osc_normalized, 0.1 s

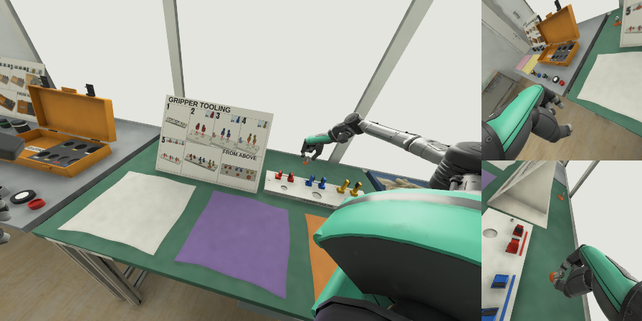R 375 -689 896, -1 -2 -100, 97 25 -1, 4, tips 15 33 124, 16 59 126, 7 45 64, -10 42 57, -22 41 51. L 501 131 986, -1 0 -100, -100 -8 1, 22, tips 15 -21 125, 15 -72 126, 7 -43 74, -10 -40 66, -21 -39 60. Base. Head -40 29. Camera 143 -59 1274, 58 -57 -58, -64 -76 11

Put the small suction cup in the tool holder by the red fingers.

[-0.013, 0.067, 0.045, 0.005, 0.009, -0.015, 1.00, 0.000, 0.000, 0.000, 0.000, 0.000, 0.000, 0.000, 0.000, 0.000, 0.000, 0.000, 0.000, 0.000, 0.000, 0.000, 0.000, 0.000, 0.000, 0.000, 0.000, 0.000, 0.55, 0.000, 0.000, 0.000, 0.000, 0.000, 0.000, 0.000, 0.000, 0.000, 0.000, 0.000, 0.000, 0.000, 0.000, 0.000, 0.000, 0.000, 0.000, 0.000, 0.000]
